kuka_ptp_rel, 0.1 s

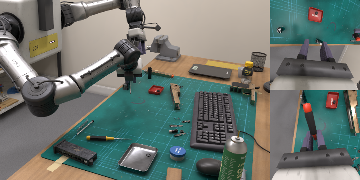R joints 64 29 -56 98 95 -82 -47, 523 -45 122, -11 63 -77, 96 27 8, 16. L joints 111 56 -108 125 88 -60 71, 475 190 163, 32 -30 -90, -5 -95 30, 36. Torso joints 332. Base. Camera 919 -1139 554, -30 87 -38, 94 34 5

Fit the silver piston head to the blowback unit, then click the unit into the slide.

R: PTP_REL {A1 1.62, A2 -0.30, A3 -1.20, A4 -4.21, A5 -0.03, A6 -4.60, A7 -11.53}
R: GRIP(6.7)
L: PTP_REL {A1 -0.17, A2 2.04, A3 -1.88, A4 2.86, A5 -7.54, A6 -3.48, A7 1.95}
